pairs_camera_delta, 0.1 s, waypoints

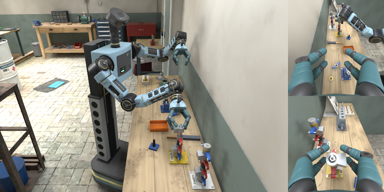R 174 148 976, 0 90 -45, -100 1 2, 24, tips 19 -23 129, 19 17 128, -19 32 131, -19 -32 131. L 252 -227 1326, -5 91 -41, -100 -2 6, 43, tips 19 29 131, 19 -30 131, -19 -30 131, -19 30 131. Base. Camera 800, -1 -89 -46

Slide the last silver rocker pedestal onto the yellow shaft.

R: position x=+0 y=+24 z=+13 rotation rx=+0.0 ry=+0.6 rz=+0.4 grip=+1 thumb thumb_x=+0 thumb_y=-2 thumb_z=+1 index index_x=+0 index_y=+3 index_z=+1 middle middle_x=+0 middle_y=-13 middle_z=-2 ring ring_x=+0 ring_y=+12 ring_z=-2 | L: position x=+0 y=+0 z=+0 rotation rx=-0.1 ry=+0.0 rz=+0.3 grip=+1 thumb thumb_x=+0 thumb_y=+0 thumb_z=+0 index index_x=+0 index_y=+0 index_z=+0 middle middle_x=+0 middle_y=-1 middle_z=+0 ring ring_x=+0 ring_y=+1 ring_z=+0 | base forward=+0 left=+0 turn_left=+0.0
